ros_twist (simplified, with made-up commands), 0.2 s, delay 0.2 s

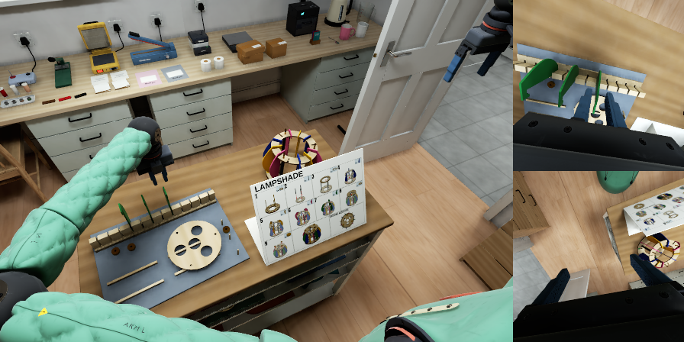R 630 -391 536, 0 0 -100, 0 100 0, 110. L 785 500 196, 0 0 -100, 19 -98 0, 24. Base. Camera 107 410 970, 61 -22 -76, -31 -95 3

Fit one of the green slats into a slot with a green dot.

right_twist: {linear: {x: 0.001, y: -0.002, z: -0.001}, angular: {x: 0.00, y: 0.00, z: 0.00}}
right_gripper: {position: 0.110}
left_twist: {linear: {x: 0.001, y: 0.003, z: -0.119}, angular: {x: 0.00, y: 0.00, z: 0.00}}
left_gripper: {position: 0.015}
cmd_vel: {linear: {x: 0.000, y: 0.000}, angular: {z: 0.00}}
